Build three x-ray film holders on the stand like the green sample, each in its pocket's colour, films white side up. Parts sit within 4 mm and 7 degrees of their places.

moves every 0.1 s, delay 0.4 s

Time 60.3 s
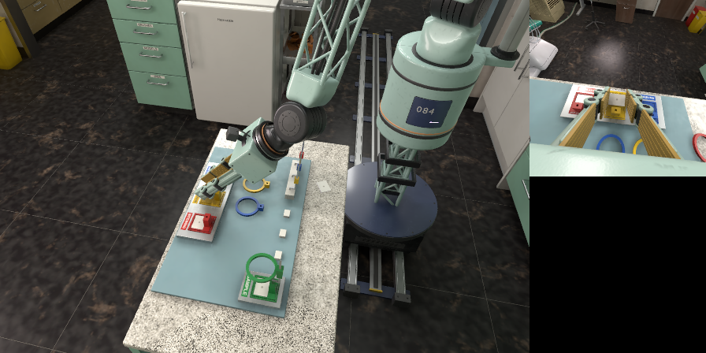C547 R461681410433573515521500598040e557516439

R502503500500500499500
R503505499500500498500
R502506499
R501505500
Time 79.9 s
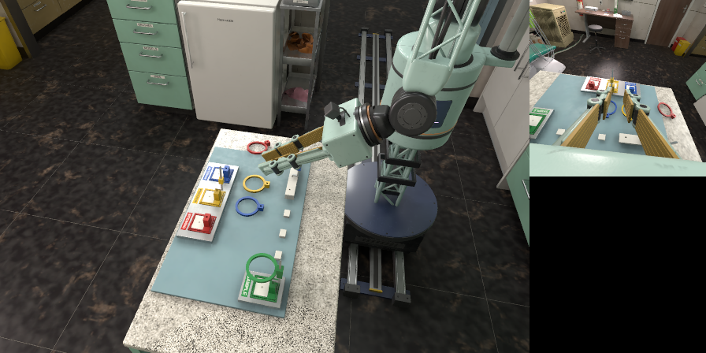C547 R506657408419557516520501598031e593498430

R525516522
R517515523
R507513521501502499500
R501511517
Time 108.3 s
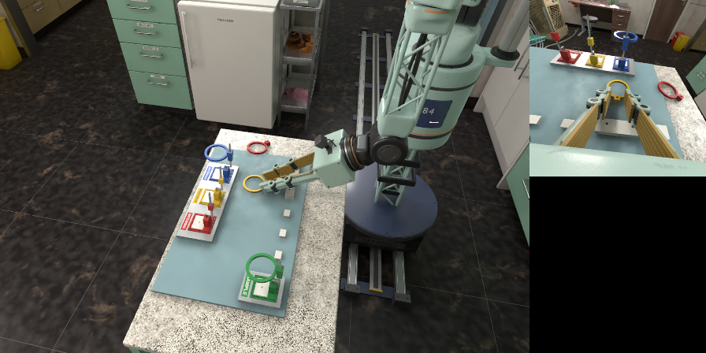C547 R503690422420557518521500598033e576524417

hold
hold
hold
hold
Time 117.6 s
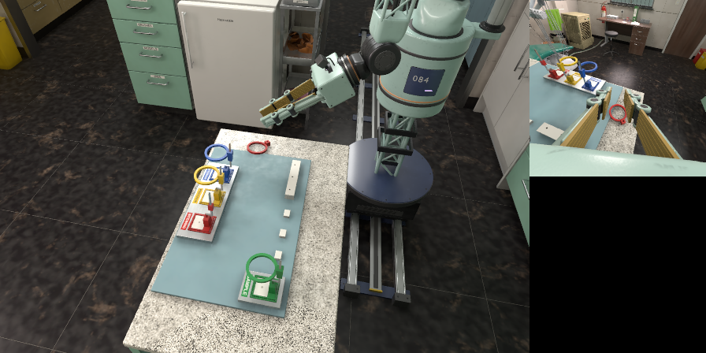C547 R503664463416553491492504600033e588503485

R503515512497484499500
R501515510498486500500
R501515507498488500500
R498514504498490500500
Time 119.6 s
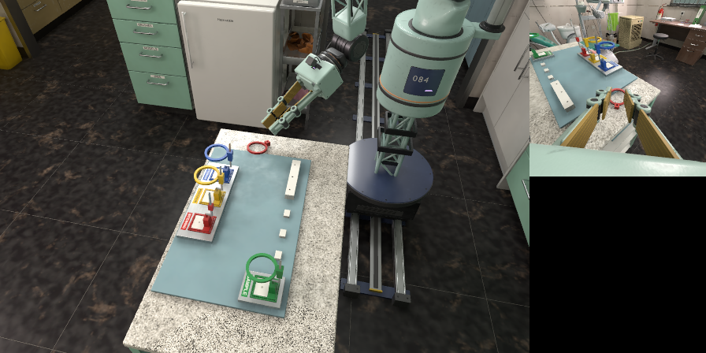C547 R506680473430552451448510585033e551519504

R496518498
R496522498
R497521497
R497518498
R498511498
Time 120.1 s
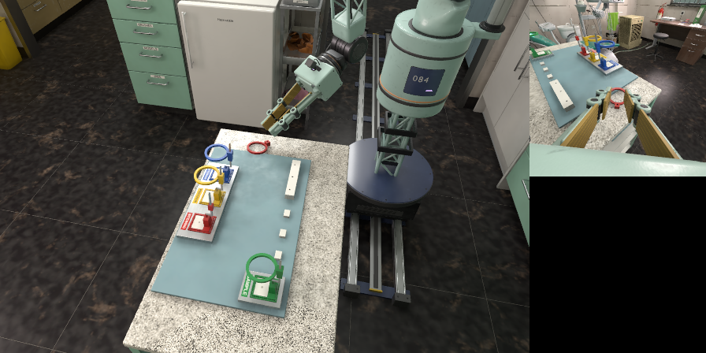C547 R505682473430552451448510585033e550521504

R499507499
R500503500
hold
R500500500500499499467
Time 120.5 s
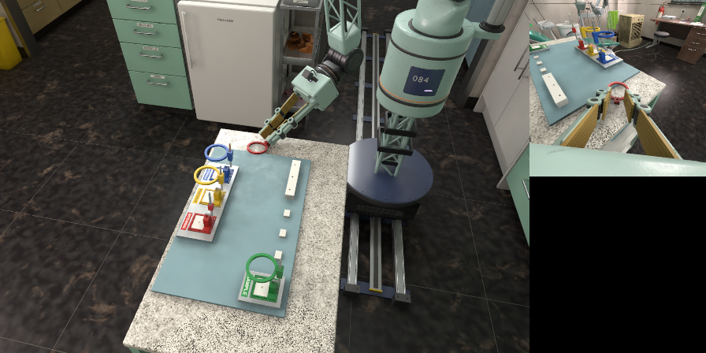C547 R504690471430551451448510585033e546531500

hold
R499500500500500500500
hold
hold
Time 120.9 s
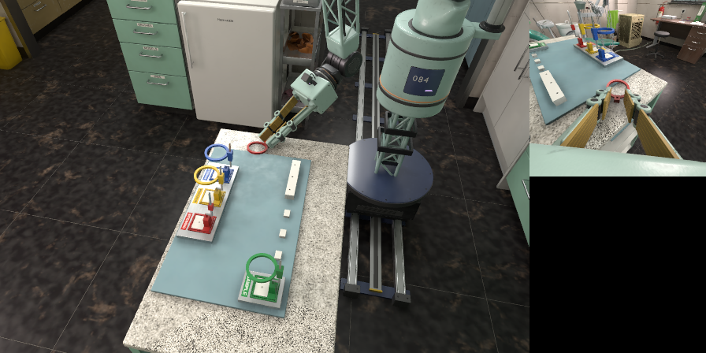C547 R503692471430551451448510585033e545533500

hold
hold
hold
R500488500500501500500
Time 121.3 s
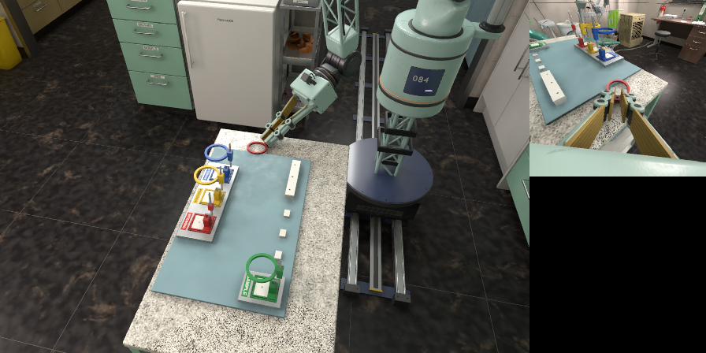C547 R503692471430552450447510584013e544532500

R500476499500503501500
R499463494500505502500
R495456487500508504500
R491454480500510505500
R490456473500512505500
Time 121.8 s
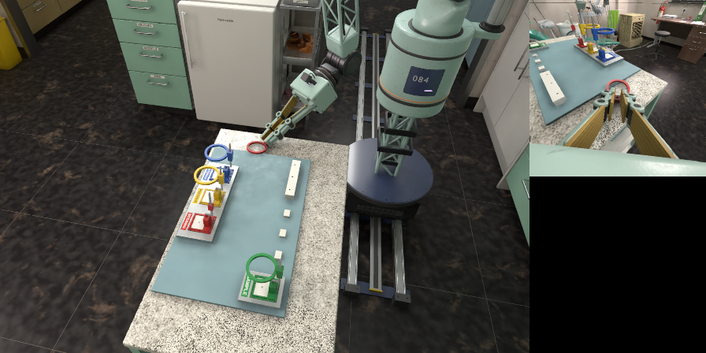C547 R503692471430552450448511585013e545531501

R487462466500512505500
R486465462500513505500
R484470459500513504500
R484474456501513503500
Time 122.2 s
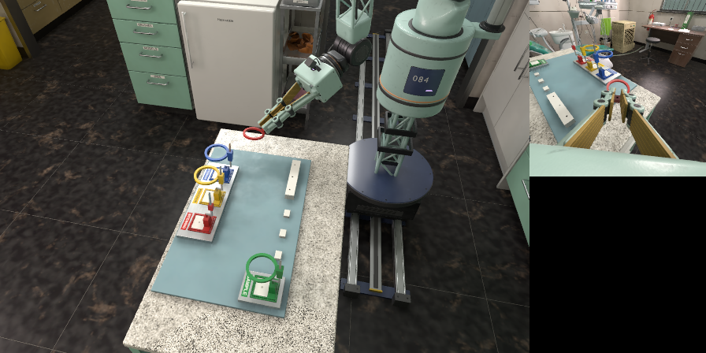C547 R501673466424548456455509589013e560515498

R483478454502512502500
R483481452502512501500
R483484451501512500500
R483487450501511499500
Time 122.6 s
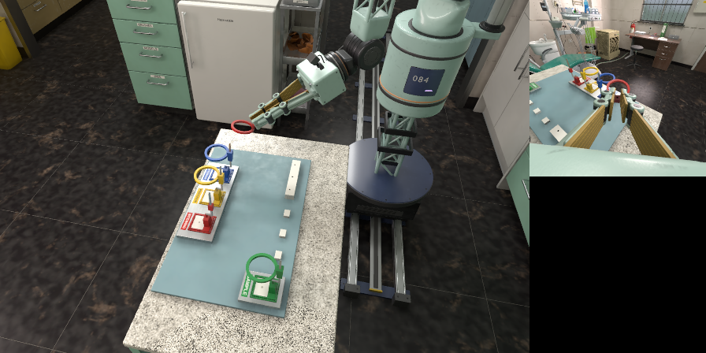C547 R495658451415543470470507595013e579505490

R482490451501511498500
R482491451501510497500
R482494450501509496500
R481496449500508496500
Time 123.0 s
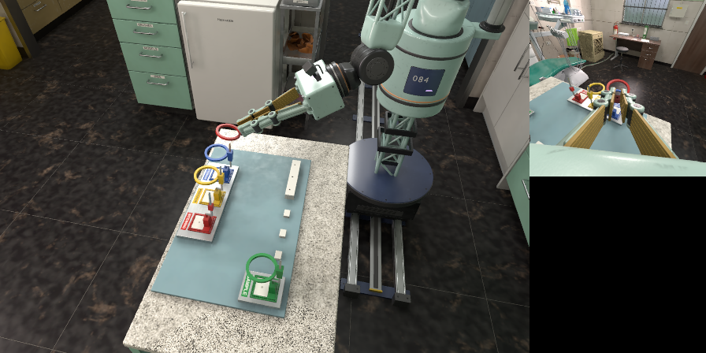C547 R487650432411544488488504599013e590505481

R481499451499508496500
R483501455499506496500
R485504460499504497500
R487506467499503498500
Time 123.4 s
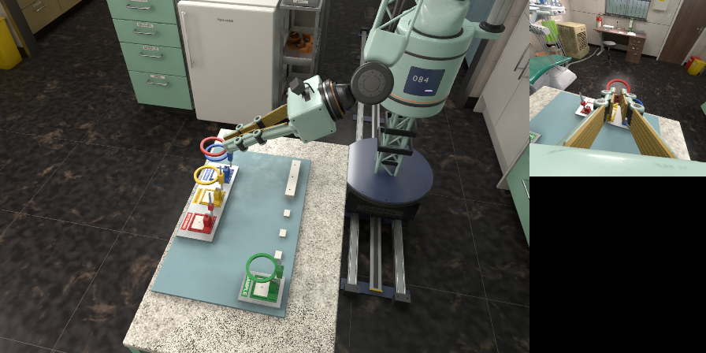C547 R480646412413549505506501600013e592514472

R490510476499502500500
R493512485499501501500
R496512493499500501500
R498509498
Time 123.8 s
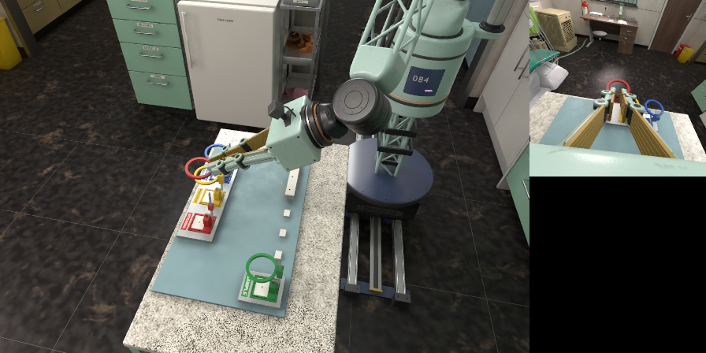C547 R473646393419556516519499598013e589529462

hold
hold
hold
hold
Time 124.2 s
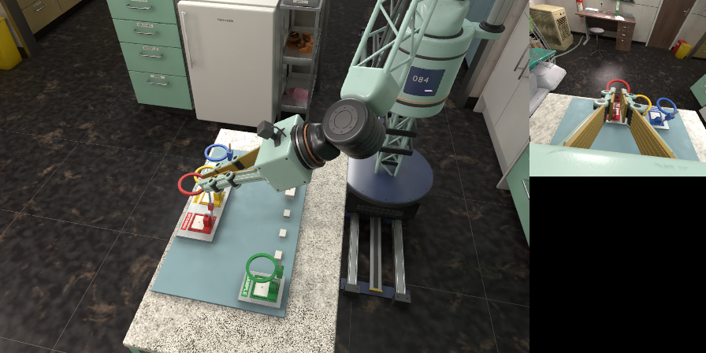C547 R469651385420557518522500598013e587540457

R500503500
R500505500
R500506500
R500506500
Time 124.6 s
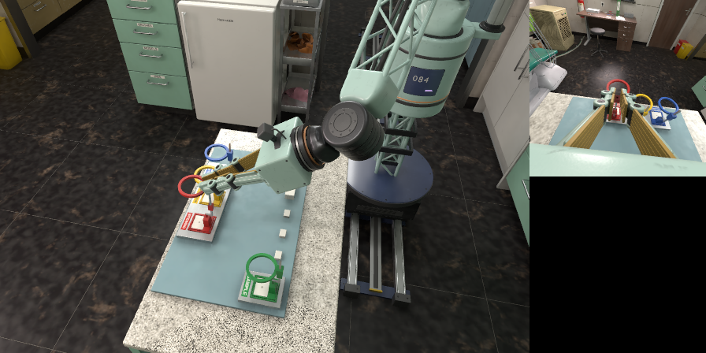C547 R469652385420557517521500598013e587540457

R500506500
R500505500
R500503500
hold
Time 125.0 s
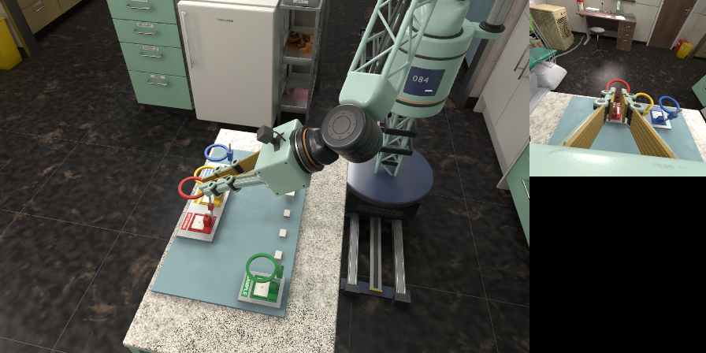C547 R469653386420557518522500598013e587541456

hold
hold
R499509500
R499518500
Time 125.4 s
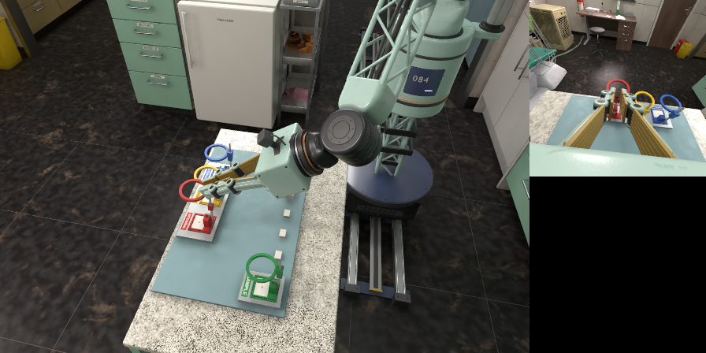C547 R469656386420557518522500598013e586542456

R499522500
R500518500
R500512500
R499507500
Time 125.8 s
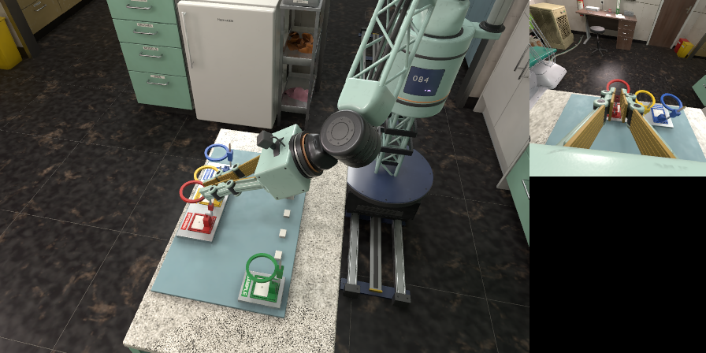C547 R469657386420557518522500598013e586543456

R500503500
R500501500500500500517
hold
hold
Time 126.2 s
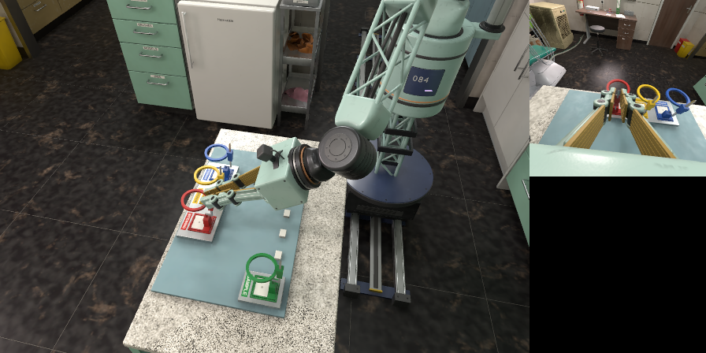C547 R469665386420557518522500598013e585548454

hold
hold
R500500500
hold
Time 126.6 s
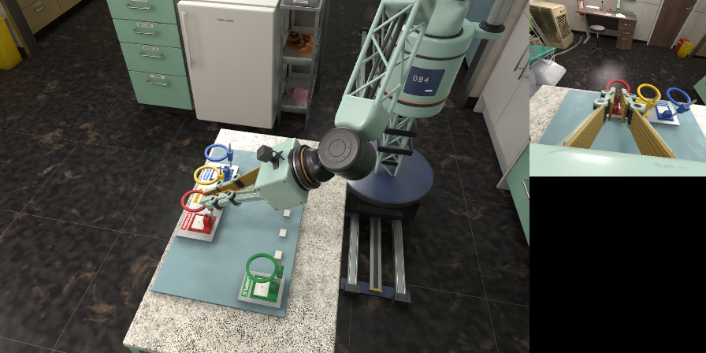C547 R469665386419557518522500598014e585548454

hold
R507493498
R515486497
R525478495
R530475494
R533475493
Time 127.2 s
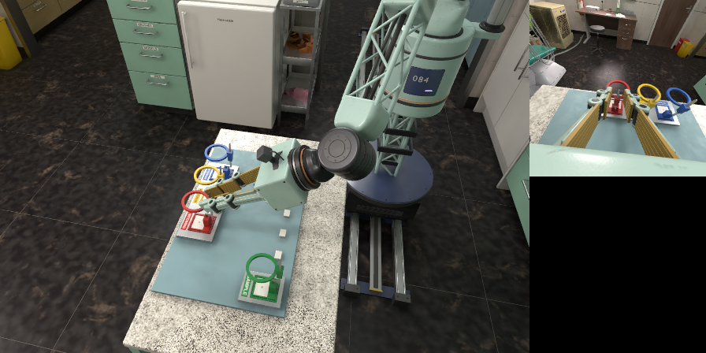C547 R469665386420557518522500598030e585548454

R532476493
R528481494501501499500
R526483495
R521487496
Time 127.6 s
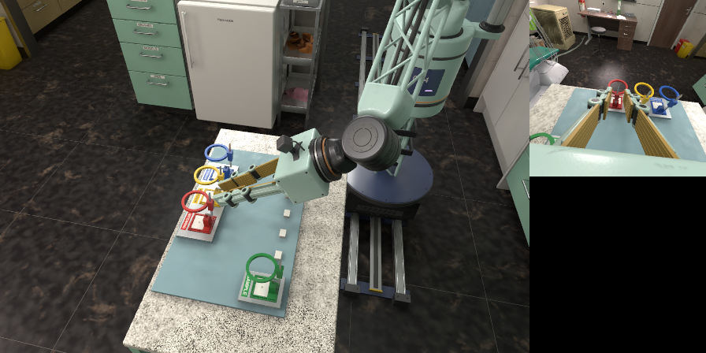C547 R480656383419556517521501598030e591541454

R515490496
R510493497
R506496499
hold
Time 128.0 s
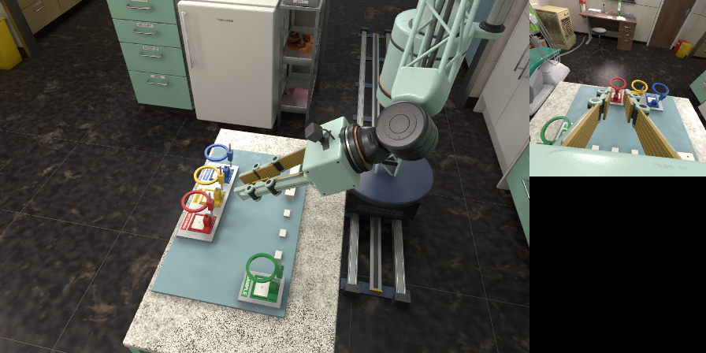C547 R490649381419557517521500598030e600533454

hold
hold
hold
hold
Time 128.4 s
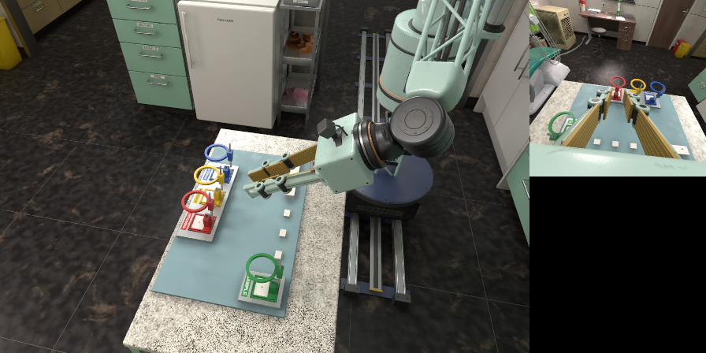C547 R496645380420557517521500598030e603531454

hold
hold
hold
hold
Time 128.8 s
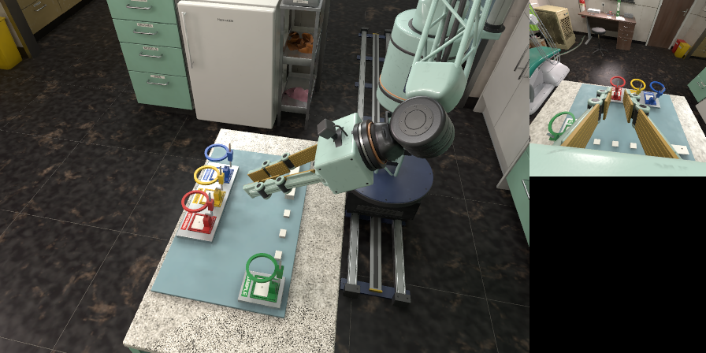C547 R496645380420557518522500598030e603531454

hold
hold
hold
hold
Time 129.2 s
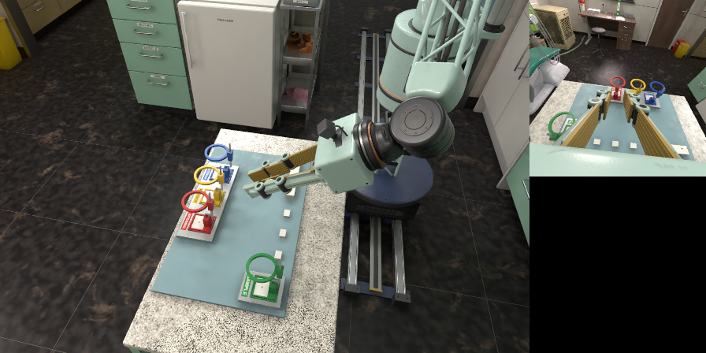C547 R496645380420557518522500598030e603531454

done
